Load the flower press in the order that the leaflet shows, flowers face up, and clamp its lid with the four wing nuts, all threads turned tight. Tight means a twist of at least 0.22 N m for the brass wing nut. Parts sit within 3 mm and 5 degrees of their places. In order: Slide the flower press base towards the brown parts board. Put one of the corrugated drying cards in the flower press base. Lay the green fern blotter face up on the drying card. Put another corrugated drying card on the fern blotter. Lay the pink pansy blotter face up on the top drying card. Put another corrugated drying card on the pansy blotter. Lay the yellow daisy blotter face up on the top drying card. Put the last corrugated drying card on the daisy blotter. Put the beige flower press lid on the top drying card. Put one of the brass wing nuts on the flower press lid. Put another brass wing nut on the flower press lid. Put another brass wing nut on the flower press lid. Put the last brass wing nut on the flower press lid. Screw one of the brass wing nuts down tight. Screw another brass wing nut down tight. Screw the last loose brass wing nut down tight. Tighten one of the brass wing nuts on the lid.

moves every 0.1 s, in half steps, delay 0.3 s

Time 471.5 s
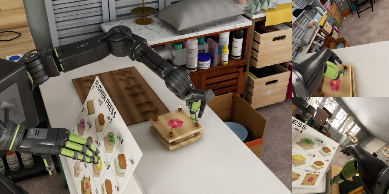C533 R456651419543590503590457505096t515488623i521606624m504607625r487607622l472605602e352620371 L543695519500600500465500406010t515471624i515436625m507456575r490460566l479461560e480639550

L496498501500478500500
hold
hold
hold
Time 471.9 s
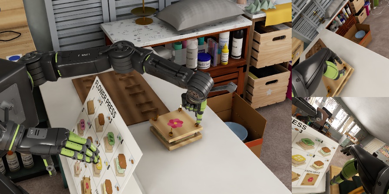C533 R456651419543590503590457505096t515488623i521606624m504607625r487607622l472605602e352620371 L543695519500600500506500400010t515471624i515436625m507456575r490460566l479461560e481643537

hold
hold
hold
hold
L498498501500510500500
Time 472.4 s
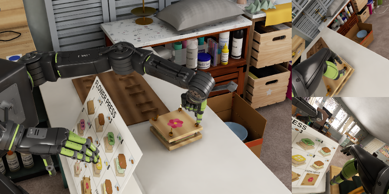C533 R456651419543590503590457505096t515488623i521606624m504607625r487607622l472605602e352620370 L543695519500600500506500400010t515471624i515436625m507456575r490460566l479461560e481643537

L498498501500524500500e498484526
L496500501500544500500
L496498501501562502500
L496498501501578502500
L498500501498586501500
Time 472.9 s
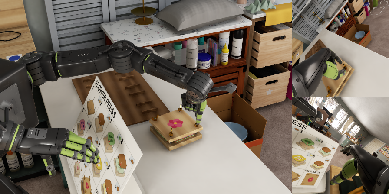C533 R456651419543590503590457505096t515488623i521606624m504607625r487607622l472605602e352620370 L543695519500600501494501400010t515471624i515436625m507456575r490460566l479461560e481640543

L498500501498588501500e480486585
L496500499501588502500
L496498499501588502500
L496498499498588501500
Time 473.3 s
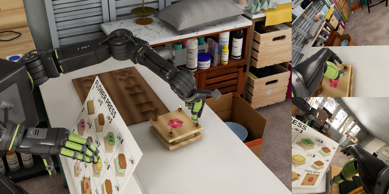C533 R456651419543590503590457505096t515488623i521606624m504607625r487607622l472605602e352620370 L543696519500600500433500426010t515471624i515436625m507456575r490460566l479461560e477637561

L498498501498590501500
L498498501498590501500e469512563
L498500501498588501500
L498498501498588501500
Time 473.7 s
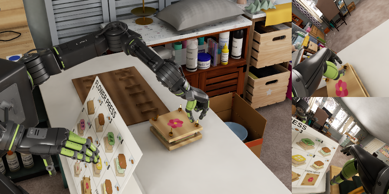C533 R456651419543590503590457505096t515488623i521606624m504607625r487607622l472605602e352620370 L542696519500600501403500475010t515471624i515436625m507456575r490460566l479461560e472640577

L499498503498584501500
L501496502497578499500
L501496502500576500500
L499496503500576500500
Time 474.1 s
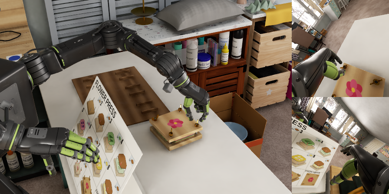C533 R456651419543590503590457505096t515488623i521606624m504607625r487607622l472605602e352620370 L542696519500600501408499540010t515471624i515436625m507456575r490460566l479461560e467643585

L498498501500576500500
L498498501500574500500
L497498499500564500500
L497496499500544500500
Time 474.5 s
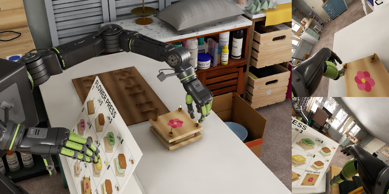C533 R456651419543590503590457505096t515488623i521606624m504607625r487607622l472605602e352620370 L542696519500600500450500587010t515471624i515436625m507456575r490460566l479461560e469647583

L496496499500524500500
hold
hold
hold
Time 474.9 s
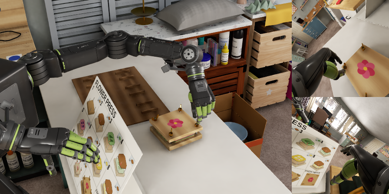C533 R456651419543590503590457505096t515488623i521606624m504607625r487607622l472605602e352620370 L542695519500600500483500599010t515471624i515436625m507456575r490460566l479461560e473649576

hold
hold
hold
L499496498
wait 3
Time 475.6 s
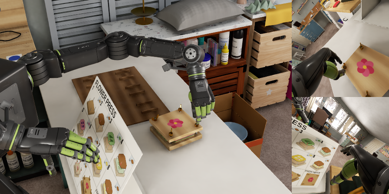C533 R456651419543590503590457505096t515488623i521606624m504607625r487607622l472605602e352620371 L542696519500600500483500599010t515471624i515436625m507456575r490460566l479461560e474649575

L496514501501500497500
L496526501501506497500
L499520503502534499500
L500506500503550501500
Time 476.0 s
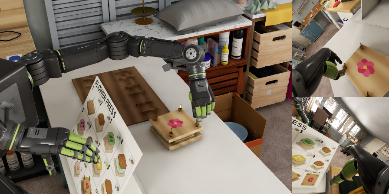C533 R456651419543590503590457505096t515488623i521606624m504607625r487607622l472605602e352620371 L542697519500600500483500599010t515471624i515436625m507456575r490460566l479461560e473650576

L497496499500506500500i500500501
L496488499500446500500e474486560
L494480502497418499500e460474581
L494480500497418499500e464476563
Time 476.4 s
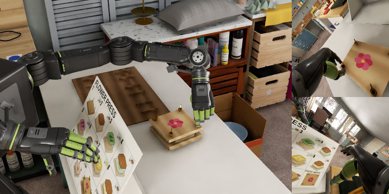C533 R457652419543590504590457505096t515488623i521606624m504607625r487607622l472605602e352620371 L542699519500600501494499600011t515472624i515435626m507456575r490460566l479461560e476652570

L497480497497420499500e470472544
L498488494497422499500e480476528
L496492495497422499500
L495496497499422498500
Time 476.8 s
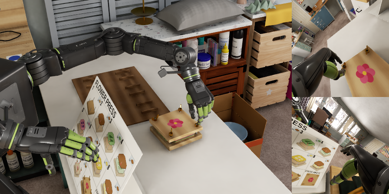C533 R456651419543590503590457505096t515488623i521606624m504607625r487607622l472605602e352620370 L542696519500600501438500578011t515471624i515435626m507456575r490460566l479461560e469646584

L497496499499420498500e503478490
L499496498500416500500
L499496498500410500500e520474459
L499496498500400500500
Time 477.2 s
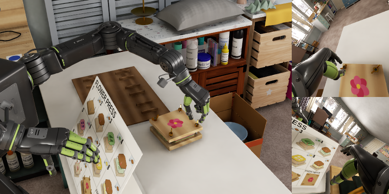C533 R456651419543590503590457505096t515488623i521606624m504607625r487607622l472605602e352620371 L542695519501600500405500531011t515471624i515435626m507456575r490460566l479461560e467642585

L499494498499392498500
L499496498499388498500e539480402
L500496500500386500500
L500494500502386499500
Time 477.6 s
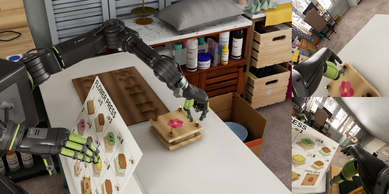C533 R456651419543590503590457505096t515488623i521606624m504607625r487607622l472605602e352620371 L542695518501600500409501458011t515471624i515435626m507456575r490460566l479461560e473638574

L500498500500390500500
L497498499500402500500e517520395
L498496501500412500500
L497496499500434500500
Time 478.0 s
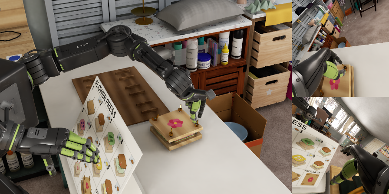C533 R456651419543590503590457505096t515488623i521606624m504607625r487607622l472605602e352620371 L543695518501600500460501408011t515471624i515435626m507456575r490460566l479461560e479638552

L496498499500468500500
hold
hold
hold
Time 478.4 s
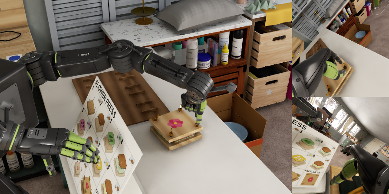C533 R456651419543590503590457505096t515488623i521606624m504607625r487607622l472605602e352620371 L542695518501600501507501400011t515471624i515435626m507456575r490460566l479461560e481642536

hold
hold
hold
hold
hold
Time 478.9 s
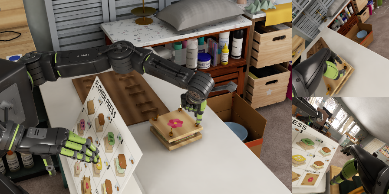C533 R456651419543590503590457505096t515488623i521606624m504607625r487607622l472605602e352620371 L542695518501600501506501400011t515471624i515435626m507456575r490460566l479461560e481642536

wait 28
L499516503498500501500
L499530503498506501500
L499524503499536503500
L498510501501568502500i500501499e496474569
L498502501500588500500
L497502499498600501500
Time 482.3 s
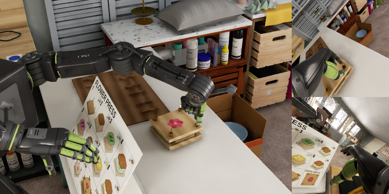C533 R456651419543590503590457505096t515488623i521606624m504607625r487607622l472605602e352620371 L542699518500600500501500400011t515471624i515434626m507456575r490460566l479461560e481643540

L497502499498606501500
L496502499498610501500i500503500e471496603
L496502499498610501500
L495502497500610500500
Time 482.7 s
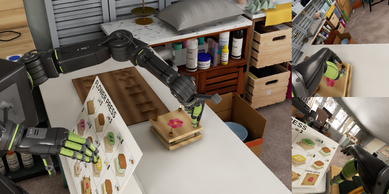C533 R456651419543590504590457505096t515488623i521606624m504607625r487607622l472605602e352620370 L542700519500600500439500421011t516471624i515434625m507456575r490460566l479461560e478638561

L497502497500604500500i501504499e464514575
L497502499500596500500t497499500i501505499
L498498501498578501500t497497500i501506499
L500490500497522499500t499498500
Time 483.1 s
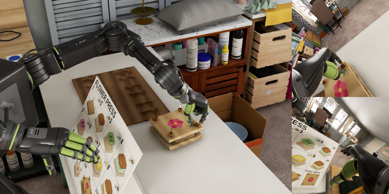C533 R456651419543590503590457505096t515488623i521606624m504607625r487607622l472605602e352620371 L542700519500600500400500498013t517473624i515433626m507456575r490460566l479461560e470640580

L497480499499464498500t501500500
L497474497500436500500i500501500
L499472498500432500500i500498500e518474460
L497476503500448500500i499497500
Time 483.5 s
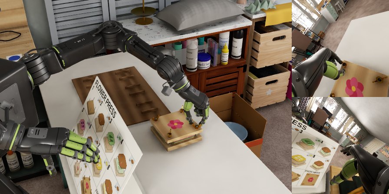C533 R456651419543590503590457505096t515488623i521606624m504607625r487607622l472605602e352620370 L542699519500600500402500518008t514470624i516438625m507456575r490460566l479461560e468641583

L495480510502466499500
L490482520502462499500
L486480528500446500500i500499500
L482482534500432500500e509484476
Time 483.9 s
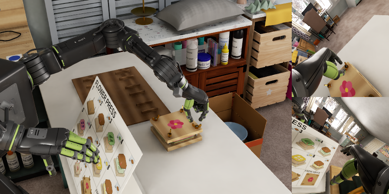C533 R456651419543590503590457505096t515488623i521606624m504607625r487607622l472605602e352620370 L542695519500600499402500483009t515471624i515437625m507456575r490460566l479461560e471637577

L479488539500422500500e511482469
L478494541502416499500
L476498542503414501500
L476498542501416502500
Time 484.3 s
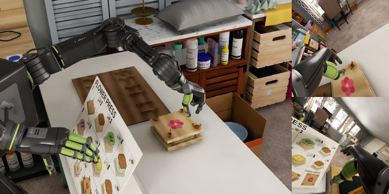C533 R456651419543590503590457505096t515488623i521606624m504607625r487607622l472605602e352620370 L539691525500600499417500444010t515471624i515436625m507456575r490460566l479461560e472634574

L478498541500416500500
L478498541500416500500e510502473
L477500539501420502500
L480504534501432502500
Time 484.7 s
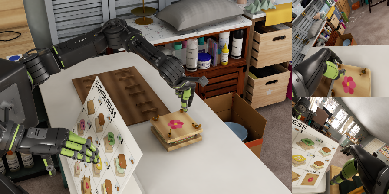C533 R456651419543590503590457505096t515488623i521606624m504607625r487607622l472605602e352620371 L534691535501600499474499403010t515471624i515436625m507456575r490460566l479461560e475636568

L484512527500448500500e507510489
L491514516500466500500e501500491
L494512508500484500500e503496490
L497506503e503500495
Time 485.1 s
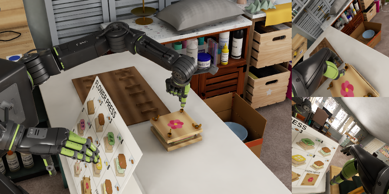C533 R456651419543590503590457505096t515488623i521606624m504607625r487607622l472605602e352620371 L530693542500600499524499403010t515471624i515436625m507456575r490460566l479461560e476637565

hold
L498498501500500500500
hold
hold
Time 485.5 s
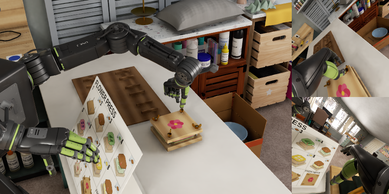C533 R456651419543590503590457505096t515488623i521606624m504607625r487607622l472605602e352621371 L530695543500600499531499405010t515471624i515436625m507456575r490460566l479461560e476637564

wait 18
L497496499500512500500
L498496494500526500500
L499496492502542499500
L501496489502554499500
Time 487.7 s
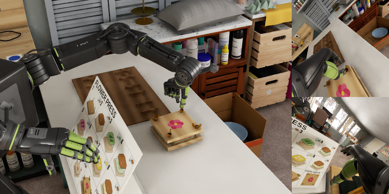C533 R456651419543590503590457505096t515488623i521606624m504607625r487607622l472605602e352620371 L530695543500600499528500404010t515471624i515436625m507456575r490460566l479461560e476637564

L499496492500548500500
L499496496500532500500
L499498498500516500500
L499498498
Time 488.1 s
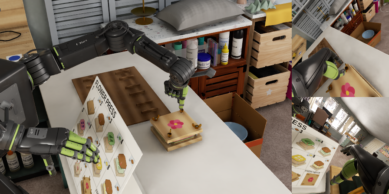C533 R456651419543590503590457505096t515488623i521606624m504607625r487607622l472605602e352620371 L530695542500600500495500400010t515471624i515436625m507456575r490460566l479461560e474635569

hold
hold
hold
L498512501
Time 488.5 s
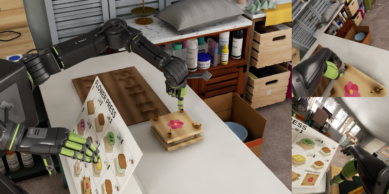C533 R456651419543590503590457505096t515488623i521606624m504607625r487607622l472605602e352620371 L530695541500600500488500401010t515471624i515436625m507456575r490460566l479461560e474635570

L498526501500506500500e502504499
L498524501500544500500e487500530
L496512501499586503500e469502565
L496504501499606503500
L496502499498610501500t500497499
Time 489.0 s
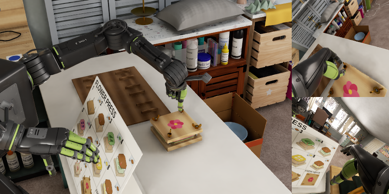C533 R456651419543590503590457505096t515488623i521606624m504607625r487607622l472605602e352620371 L530698541500600500482500402012t515473625i515435625m507456575r490460566l479461560e473636573

L497502499497610499500t501493499i501505499m500500498r500500499l500500499
L497498499497610499500t501490498i502509498m500500497r500500497l500500497
L497498497499606498500t501491498i502510498m500500497l501500497
L497498497499600498500t500495498i501507498m500500497r500500497
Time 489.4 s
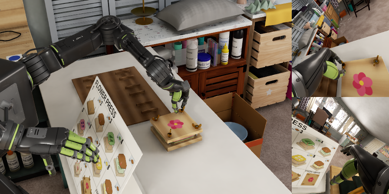C533 R456651419543590503590457505096t515488623i521606624m504607625r487607622l472605602e352620371 L530699542499600500418499442011t515471624i515434625m507456575r490460566l479461560e462640591

L496498499500592500500t500498500i500504499m500500497r500500497l501499498
L497498499499584498500t499508502i499495501m499500502r500500502l500500502
L497498499499580498500i499493502m499501504r500500502l500500502
L498500501500578500500i499494501l500501503
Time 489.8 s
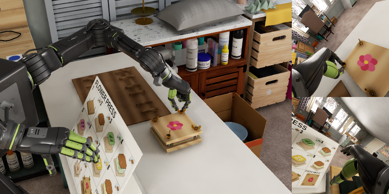C533 R456651419543590503590457505096t515488623i521606624m504607625r487607622l472605602e352620371 L530699542499600500401499515000t516463622i516441624m507456571r491460563l479461557e452647603

L498500501500578500500i499496501r499500502
L498500501500580500500
L497498499503586501500
L497500499503592501500i500501500e550510456
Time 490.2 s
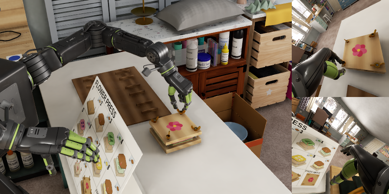C533 R456651419543590503590457505096t515488623i521606624m504607625r487607622l472605602e352620370 L530699542500600500426500567010t515470624i515434625m506457574r491460565l479461559e451649603

L497500499501600502500i500502500
L496500499501602502500
L497492497500562500500i500502500
L495484497500508500500
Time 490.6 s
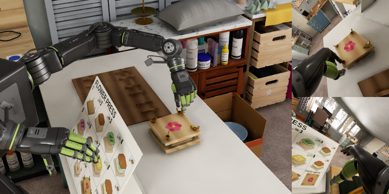C533 R456651419543590503590457505096t515488623i521606624m504607625r487607622l472605602e352620370 L530699542500600500482500598011t515471624i515433626m506457574r490460566l479461560e462650593

L494476502502476499500i500501499
L496474501502468499500
L497482499500478500500
L499492498i500499500
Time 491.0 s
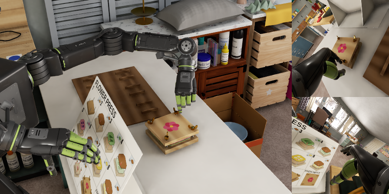C533 R456651419543590503590457505096t515488623i521606624m504607625r487607622l472605602e352620370 L530697542500600499513501599010t515471624i515435626m506457574r490460566l479461560e465649589

hold
hold
hold
hold
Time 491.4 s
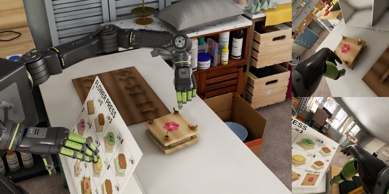C533 R456651419543590503590457505096t515488623i521606624m504607625r487607622l472605602e352620370 L530695542500600499500501600009t515471624i515436625m506457574r490460566l479461560e463649591

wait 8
L495498497502488499500
L494498496502472499500
L491496492499450498500
L488496489499430498500
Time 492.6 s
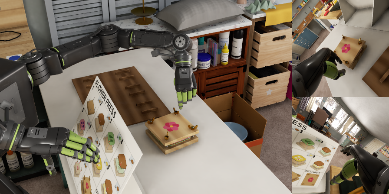C533 R456651419543590503590457505096t515488623i521606624m504607625r487607622l472605602e352620370 L530695542500600500497500600010t515471624i515436625m506457574r490460566l479461560e463649592

L485496488499422498500
L485496486499420498500
L487496486497420499500
L487496486497422499500
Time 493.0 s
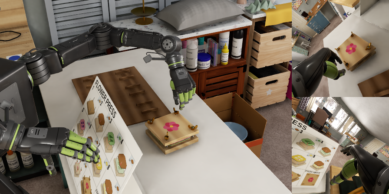C533 R456651419543590503590457505096t515488623i521606624m504607625r487607622l472605602e352620370 L528695540500600501453499588010t515471624i515436625m506457574r490460566l479461560e454650601

L490496489500436500500
L494496494500458500500
L497496497500478500500
Re498500501 Le502492499
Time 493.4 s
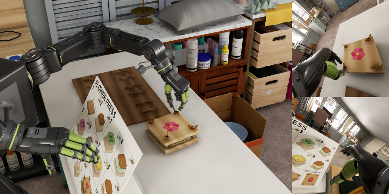C533 R456651419543590503590457505096t515488623i521606624m504607625r487607622l472605602e352620370 L526695538500600501414500550010t515471624i515436625m506457574r490460566l479461560e450651604

L499498498500498500500
hold
hold
hold
